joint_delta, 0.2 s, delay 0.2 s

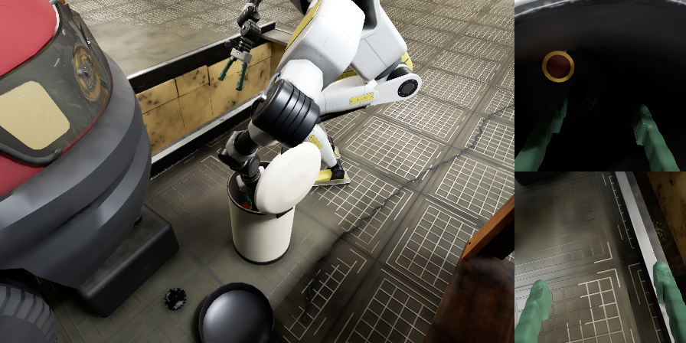R joints 91 64 -92 139 -20 -51 -103, 481 -198 402, 44 37 -82, 64 -76 0, 124. L joints 112 66 -122 108 -40 -6 -131, 366 398 248, -21 -25 -94, -94 -22 27, 80. Torso joints 21. Camera 414 1101 1083, -4 -71 -71, -100 5 0

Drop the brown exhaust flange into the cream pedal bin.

R500500500500499500501500 L565564530587414505528508
